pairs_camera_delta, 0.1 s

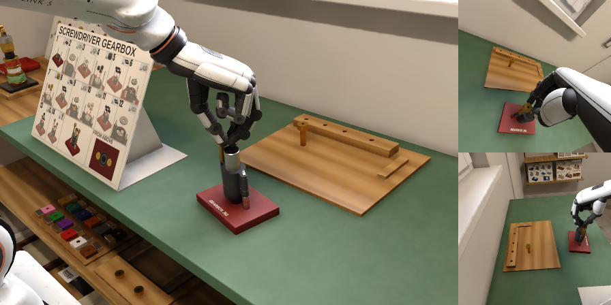R -6 -31 916, 9 87 48, 97 -20 17, 0, tips 13 59 174, 33 80 177, 8 75 175, -14 61 80, -31 59 72. Base. Camera 566, -8 -87 -49

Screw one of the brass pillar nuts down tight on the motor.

position x=+0 y=-2 z=+1 rotation rx=+0.1 ry=-0.1 rz=-0.1 thumb thumb_x=+9 thumb_y=-2 thumb_z=+0 index index_x=-1 index_y=+3 index_z=-1 middle middle_x=+0 middle_y=+8 middle_z=+1 ring ring_x=+0 ring_y=-1 ring_z=+2 little little_x=+1 little_y=-1 little_z=+2 | base forward=+0 left=+0 turn_left=+0.0
